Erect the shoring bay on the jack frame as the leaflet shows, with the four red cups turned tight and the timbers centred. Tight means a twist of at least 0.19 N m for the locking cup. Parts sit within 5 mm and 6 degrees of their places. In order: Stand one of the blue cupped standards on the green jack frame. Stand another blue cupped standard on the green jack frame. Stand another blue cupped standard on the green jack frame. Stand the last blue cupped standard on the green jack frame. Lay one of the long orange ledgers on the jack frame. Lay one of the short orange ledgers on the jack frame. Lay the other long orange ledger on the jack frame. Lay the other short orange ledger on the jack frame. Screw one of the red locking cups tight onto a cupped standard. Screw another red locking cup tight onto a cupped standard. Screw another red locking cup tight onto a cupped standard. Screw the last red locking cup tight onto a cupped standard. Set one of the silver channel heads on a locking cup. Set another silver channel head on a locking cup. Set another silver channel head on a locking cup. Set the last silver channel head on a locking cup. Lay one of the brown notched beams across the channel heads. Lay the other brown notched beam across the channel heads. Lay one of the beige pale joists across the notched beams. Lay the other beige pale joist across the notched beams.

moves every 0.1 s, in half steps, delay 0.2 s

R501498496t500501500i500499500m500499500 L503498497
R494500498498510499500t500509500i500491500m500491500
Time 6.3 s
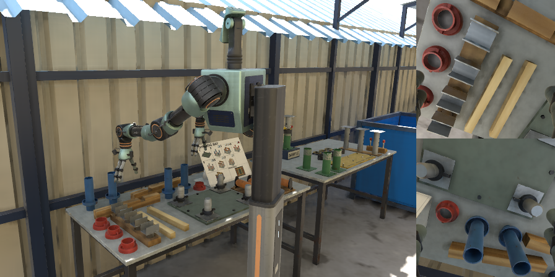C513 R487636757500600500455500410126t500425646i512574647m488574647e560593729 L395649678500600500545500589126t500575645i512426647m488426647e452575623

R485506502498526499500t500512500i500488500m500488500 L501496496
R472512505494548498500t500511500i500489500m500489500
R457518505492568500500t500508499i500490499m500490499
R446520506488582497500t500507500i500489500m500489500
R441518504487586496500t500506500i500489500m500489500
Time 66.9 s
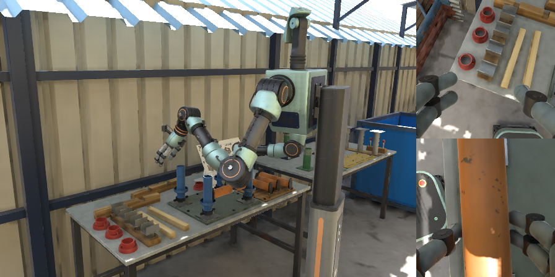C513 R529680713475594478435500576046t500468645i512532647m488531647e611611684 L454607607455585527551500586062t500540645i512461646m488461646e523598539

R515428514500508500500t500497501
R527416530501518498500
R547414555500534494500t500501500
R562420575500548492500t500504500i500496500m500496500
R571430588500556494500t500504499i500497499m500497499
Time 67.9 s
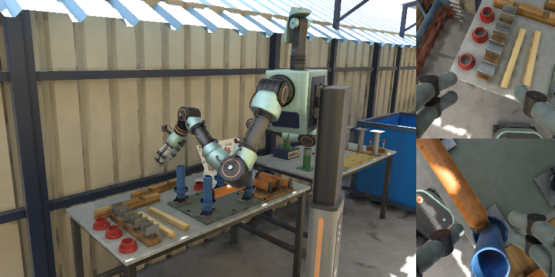C513 R550647739474596493486504599045t500469644i512531646m488531646e638599711 L454607607455585527551500586062t500540645i512461646m488461646e523598538

R521484522498518499500
R507492506
hold
hold
hold
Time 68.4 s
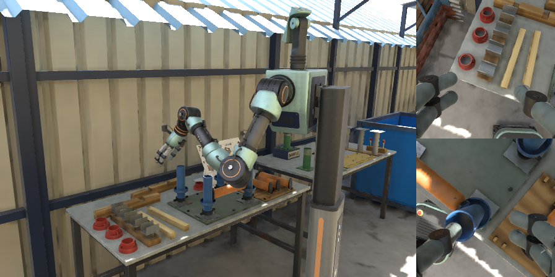C513 R560641750476597497512506599052t500465646i512534647m488534647e648585724 L454607607455585527551500586062t500540645i512461646m488461646e523598539

R502498499
R504500499
hold
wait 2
B500496500
B502484499
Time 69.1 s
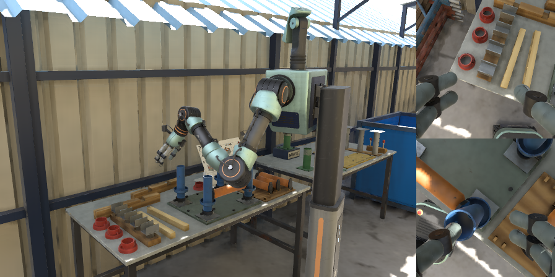C513 R560641750476597497512506599052t500465646i512534647m488534647e649585724 L454607607455585527551500586062t500540645i512461646m488461646e523598539

R504500501 B504468498
R506504508500500500500 B506455497
B506451496
B505453496
B504463497
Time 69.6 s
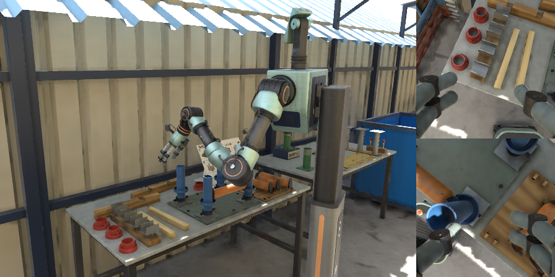C513 R565640760477597498513505599052t500465646i512534647m488534647e654585734 L458607617456585528552499586062t500540645i512461646m488461646e527598550

B503480499
hold
hold
hold
hold
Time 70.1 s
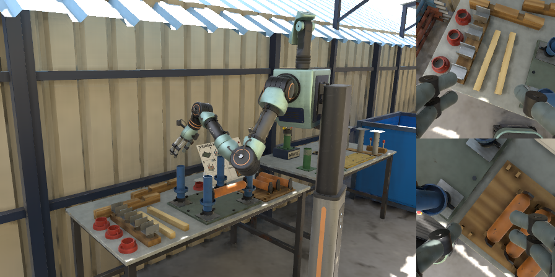C513 R574641777476597497513506599052t500465646i512534647m488534647e662585749 L466606636455585527552501585062t500540645i512461646m488461646e533597564

hold
hold
hold
hold
hold
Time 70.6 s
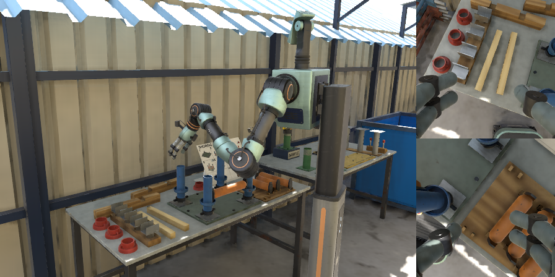C513 R573641776476597498513506599052t500465646i512534647m488534647e661585748 L465607635456585527553500585062t500540645i512461646m488461646e533598565

hold
R512512510501508498500
R525528523501518498500
R540546536501530496500
R551562547502540494500
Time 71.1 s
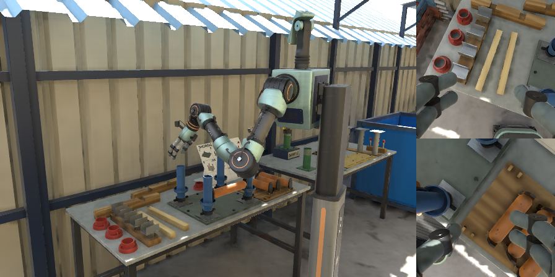C513 R574642777477597499516505599052t500465646i512534647m488534647e662585748 L465607634456585528552500585062t500540645i512461646m488461646e533598565

R556570553502544494500
R559576556504546495500
R559580556502548494500
R556584553502544494500
R547584546502538494500
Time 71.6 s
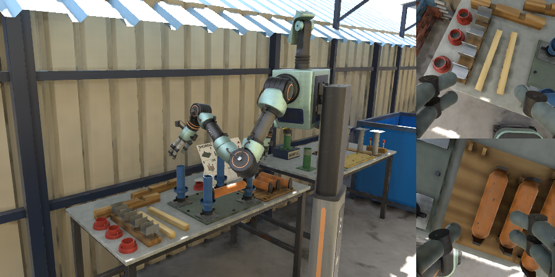C513 R587659790482598507549503587052t500465646i512534647m488534647e664585746 L465607634456585528552500585062t500540645i512461646m488461646e533598565

R539584538502532494500
R523566521501520496500
R510548507
R504524501502502501500
R501506498
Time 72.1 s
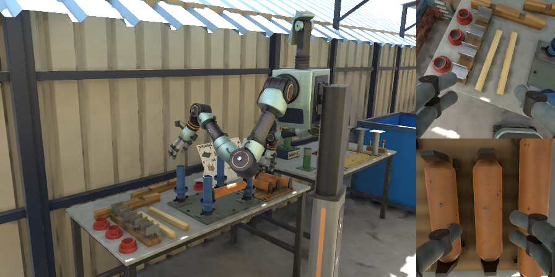C513 R599681801490599511575500567052t500465646i512534647m488534647e656594742 L465607635456585528552500585062t500540645i512461646m488461646e533598565

hold
hold
hold
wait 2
R500496500
hold
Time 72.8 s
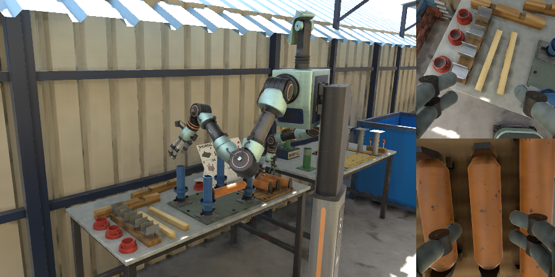C513 R599685802490599511575500566052t500465646i512534647m488534647e654595741 L465607635456585528552500585062t500540645i512461646m488461646e533598565

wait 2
R501514498
R500534500
R500554500
R502564499t500504500i500496500m500496500
R501556496t500505500i500495500m500495500
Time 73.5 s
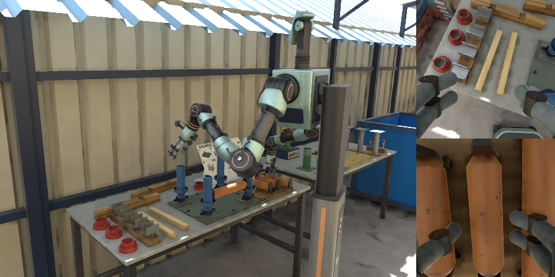C513 R599690802490599511575500566052t500465646i512534647m488534647e651596740 L465607635456585528552500585062t500540645i512461646m488461646e533598565

R501540496t500505500i500495500m500495500
R501520498t500505500i500495500m500499500
Rt500506499i500495499m500496499
Rt500516495i500487497m500487497
Rt500526490i500479494m500478494
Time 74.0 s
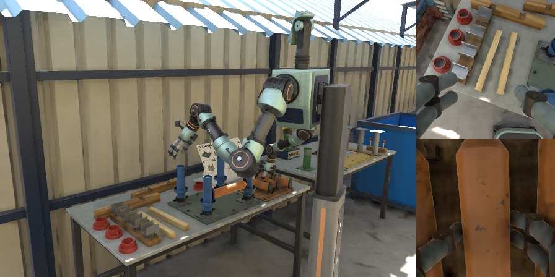C513 R599701802490599511575500566044t500470646i512531647m488531647e641600739 L465607635456585528552500585062t500540645i512461646m488461646e533598565

Rt500528489i500476493m500477493
Rt500529488i500475492m500476492
hold
hold
R501494498m500476493
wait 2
R501476498
R501458498
R501430502
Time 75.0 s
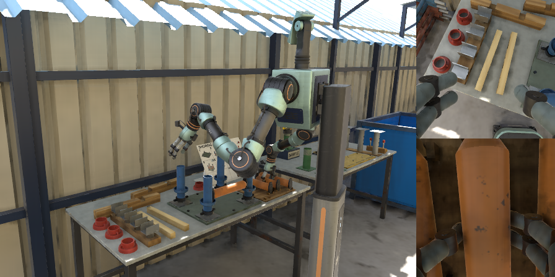C513 R599701802490599511575500566039t500472645i512529646m488528646e640600739 L465607635456585527552500585062t500540645i512461646m488461646e533598565

R499406498
R483402487
R462416471
R434428453
R411434440
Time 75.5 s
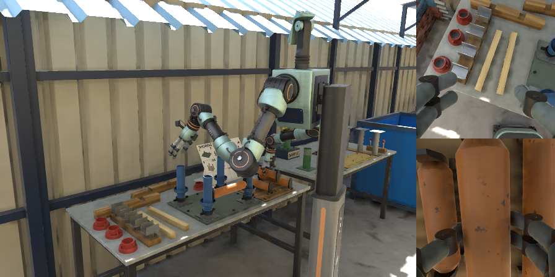C513 R596683800490599512575500566039t500472645i512529646m488528647e653596740 L465606635455585527552500585062t500540645i512461646m488461646e533598565

R394440431
R391446428
R392452425
R392458425
R399470431
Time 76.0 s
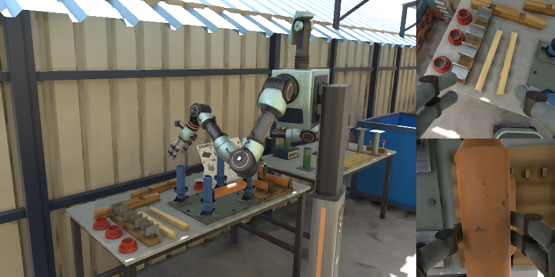C513 R571669784490599512575500566039t500472645i512529646m488528647e645602734 L465607635456585527552500585062t500540645i512461646m488461646e533598565

R411482440
R436498453500498500500
R460504470
R483502485
R497496495
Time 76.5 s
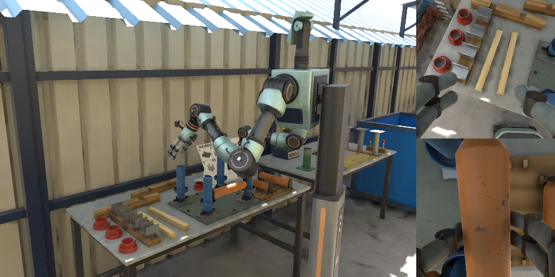C513 R548666769491599511575500566039t500472645i512529646m488528647e622609720 L465607635456585527552500585062t500540645i512461646m488461646e533598565

hold
hold
hold
hold
hold
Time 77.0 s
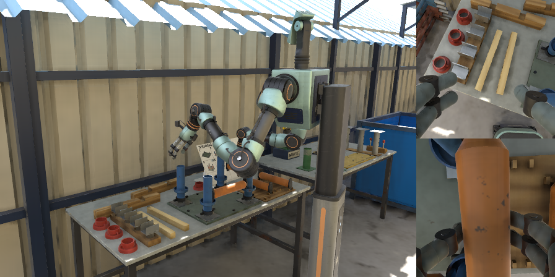C513 R547667768490599511575500567039t500472645i512529646m488528647e620609718 L465607635456585527552500585062t500540645i512461646m488461646e533598565

R502492499
hold
R503492497
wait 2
R497502495
R492514490500502500500
R484518481
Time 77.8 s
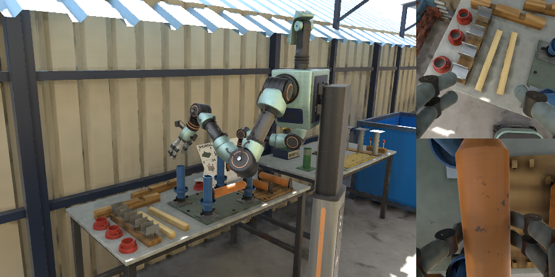C513 R547668768490599511575500567039t500472645i512529646m488528647e620609718 L465607635456585528552500585062t500540645i512461646m488461646e533598565

R476516475
R476512475
R479510478
R486510484
R493516488
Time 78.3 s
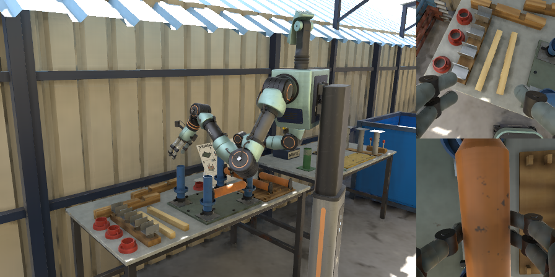C513 R541674763491599511575500566039t500472645i512529646m488528647e615609714 L465607635456585527552500585062t500540645i512461646m488461646e533598565

R498518493
R501514498
R502504499
hold
hold
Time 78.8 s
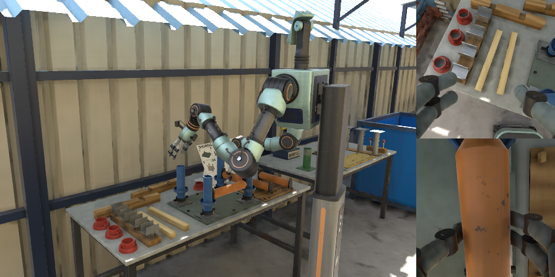C513 R539680761490599511575500566039t500472645i512529646m488528647e612609712 L465607635456585528552500585062t500540645i512461646m488461646e533598565

R502496499
hold
R502502499t500522493i500481495m500481495
R502500499t500508498i500493499m500493499
Rt500499500i500501500m500501500
Rt500498500i500502500m500502500
R502498499t500497500i500503500m500503500
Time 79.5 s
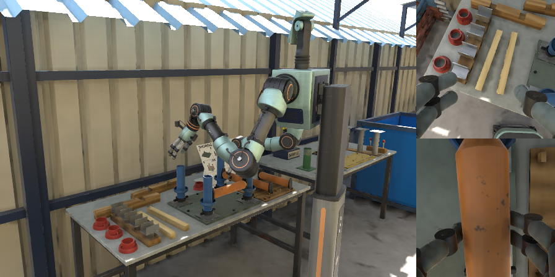C513 R539680761490599512575500566041t500471645i512529647m488529647e611609712 L465607634456585528552500585062t500540645i512461646m488461646e533598565

Rt500496500i500504500m500504500
R504492501t500491500i500508500m500508500
R504472501i500506500m500507500
R504448501t500495500i500504500m500505500
R516436509502500501500
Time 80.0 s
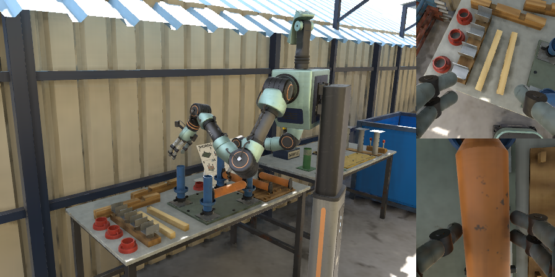C513 R539679761490599511575500566054t500465645i512536647m488535647e612609712 L465607634456585528552500585062t500540645i512461646m488461646e533598565

R535434522501500502500
R566450545503500505500
R594476565505500505500i500499500m500499500
R610496576505500505500t500504500i500497500m500497500
R613508579505500505500t500500501i500499500m500499500
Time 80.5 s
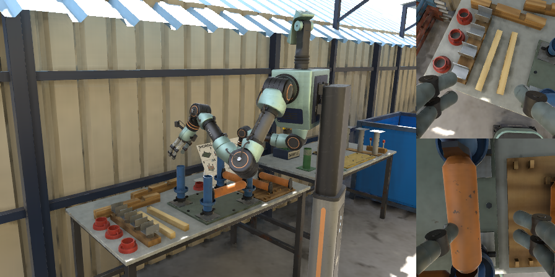C513 R549665768488598514575500566059t500461645i512538647m488538647e621610716 L465607634456585528553500585062t500540645i512461646m488461646e533598565

R611514578507500506500t500504500i500497500m500497500
R610516576507500506500t500499500i500501500m500500499
R610518576507500506500i500501500
R610522576507500506500i500501500m500501500
R608526575507500504500
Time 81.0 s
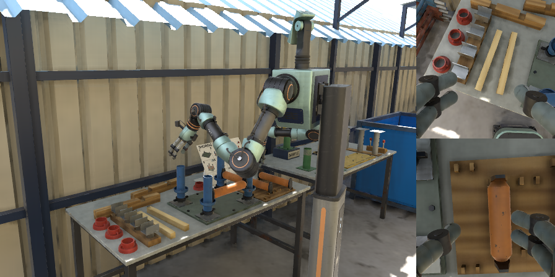C513 R579668790483597519575500566055t500464645i512536647m488536646e652600734 L465607635456585528553500585062t500540645i512461646m488461646e533598565

R606528573507500504500
R603536570507500506500
R596546566507500506500
R566550545
R531544521
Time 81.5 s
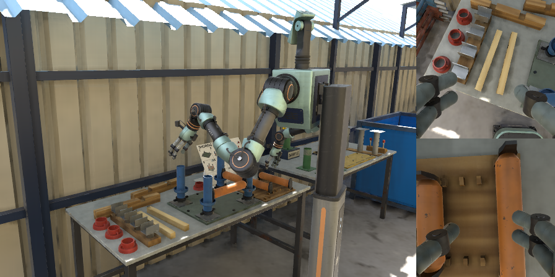C513 R607677810478594524575500566057t500462645i512537647m488537647e668584744 L465607635456585528553500585062t500540645i512461646m488461646e533598565

R512526503
R502508499
hold
hold
R501514498
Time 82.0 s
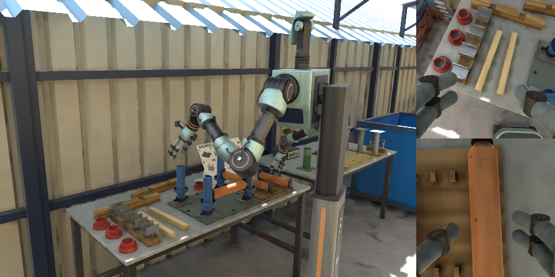C513 R614685815477594525575500566057t500462645i512537647m488537647e664587744 L465607635456585528552500585062t500540645i512461646m488461646e533598565

R501534498502502501500
R501554498
R501564498t500504500i500496500m500496500
R499556496t500505500i500495500m500495500
R499538498i500495500m500495500
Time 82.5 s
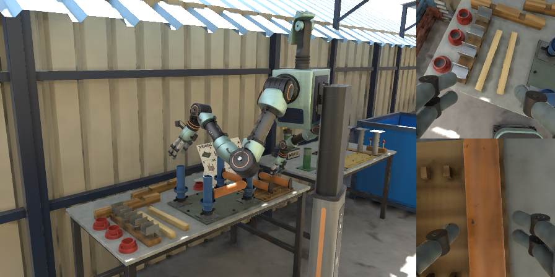C513 R614694815477594526575500566057t500462645i512537647m488537647e659592742 L465607635456585528552500585062t500540645i512461646m488461646e533598565

R501516498t500505500i500495500m500495500
R502504499t500505500i500495500m500495500
Ri500499500m500495500
Rt500501500i500501500m500495500
Ri500499500m500499500
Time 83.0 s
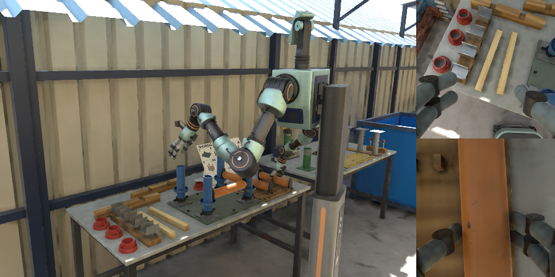C513 R614701815477594526575500566044t500469645i512531647m488530647e649596742 L465607635456585528552500585062t500540645i512461646m488461646e533598565

Rt500512497i500490498m500491498
R501494498t500523492i500481495m500483495
R501484498t500531488i500476492m500476492
R501468498t500529488
R499438502t500530488i500475492m500475492
R498412501502498501500
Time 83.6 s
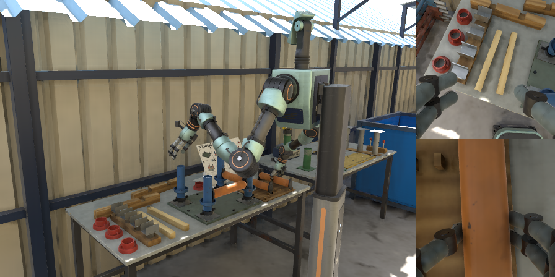C513 R614701814478594526576500566040t500472645i512530647m488528647e650596741 L465607635456585527552500585062t500540645i512461646m488461646e533598565

R489394495502490501500
R472392494499480502500
R446390500499464502500
R427394501500450500500
R410394502499440502500
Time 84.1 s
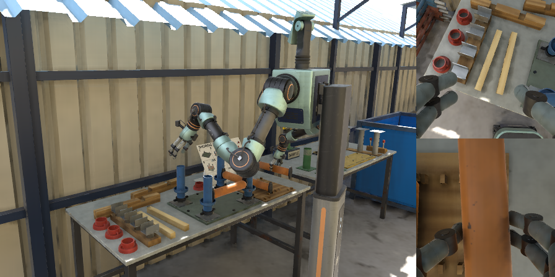C513 R610679815475594524569500573040t500472645i512529647m488528647e666586744 L465606635455585527552500585062t500540645i512461646m488461646e533598565

R403398504499436502500
R401402506501434502500
R400406508501434502500
R411418508500440500500
R423430508500448500500
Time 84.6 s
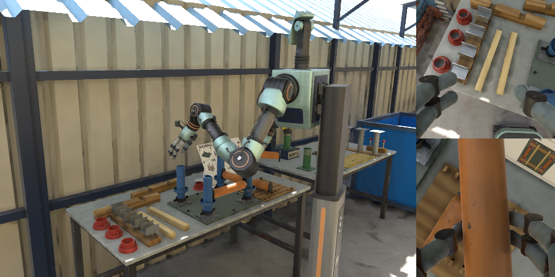C513 R585655816466594506518500598040t500472645i512529647m488528647e659581754 L465607635456585527552500585062t500540645i512461646m488461646e533598565

R438444506499458502500
R460460501501474502500
R482472497502488501500
R497480495502496501500
hold
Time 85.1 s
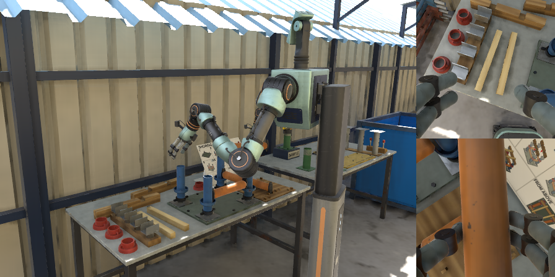C513 R568643818466594492480501598040t500472645i512529647m488528647e637583758 L465607635456585527552500585062t500540645i512461646m488461646e533598565

R503488497
hold
B501500501
B505504510
B512512526
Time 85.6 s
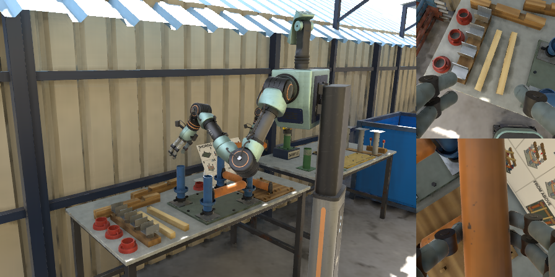C513 R568643818466594492479500598040t500472645i512529647m488528647e636583759 L465607635456585527552500585062t500540645i512461646m488461646e533598564

B519520542
B526526556
B529529563
B529530564
B526528558
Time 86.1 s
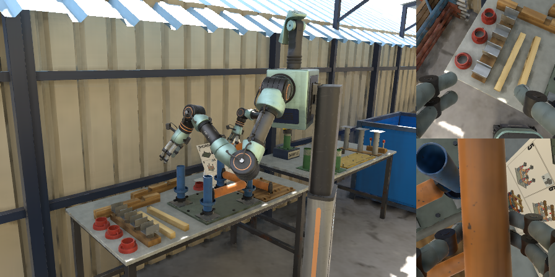C513 R531643807467594488466500594040t500472645i512529647m488528647e612583758 L454607611452585521540500592062t500540645i512461646m488461646e531598553

B521522547
B513513530
B505504512
hold
hold
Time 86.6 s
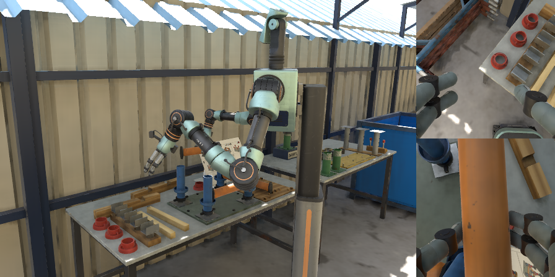C513 R487642785470594483451500587040t500472645i512529647m488528647e572583750 L445607579450585513524499597062t500540645i512461646m488461646e532597533

hold
hold
hold
hold
hold
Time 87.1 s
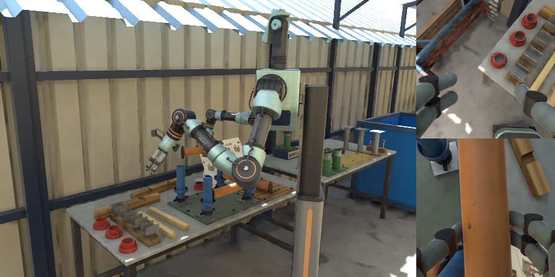C513 R488643787470594482451501587040t500472645i512529647m488528647e572583750 L446607581449585513524500597062t500540645i512461646m488461646e532598534

hold
hold
R498498485500494500500
R488512468502488501500
R479528449502482501500
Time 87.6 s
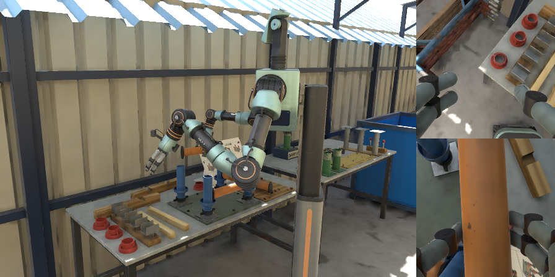C513 R488643787470594482450500587040t500472645i512529647m488528647e572583750 L446607581449585513524500597062t500540645i512461646m488461646e532598534

R475540439502478501500
R482554431502478501500
R493562434502484501500
R510564442
R518556459
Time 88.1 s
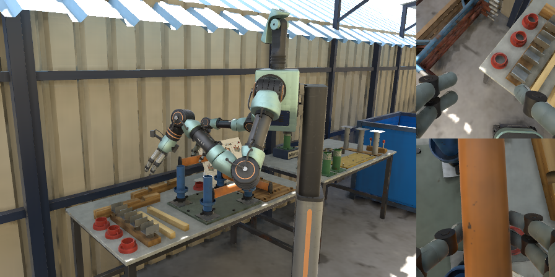C513 R483657772473594479436500577040t500472645i512529647m488528647e566589743 L446607580449585513524500597062t500540645i512461646m488461646e532598534

R524546465
R525530470
R527516470
R527508470
R523510477
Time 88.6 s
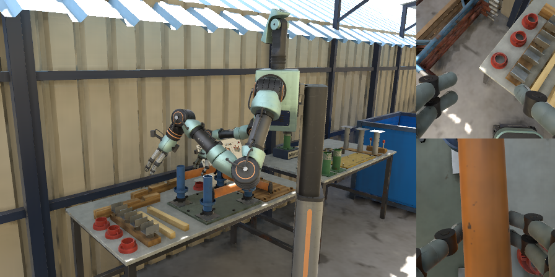C513 R487673762474594478435499576040t500472645i512529647m488528647e569596735 L446607581449585513524500597062t500540645i512461646m488461646e532598534

R516514486
R508516494
R504514499
R502506501
hold
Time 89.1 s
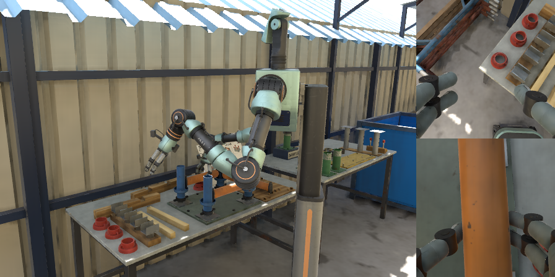C513 R491679758474594478435499576040t500472645i512529647m488528647e572599732 L446607580449585513524500597062t500540645i512461646m488461646e532598534

R505492497
hold
R503500497t500522492i500481495m500481494
Rt500508498i500494499m500493498
R505496497t500499500i500501500m500501500
Rt500498500i500502500m500502500
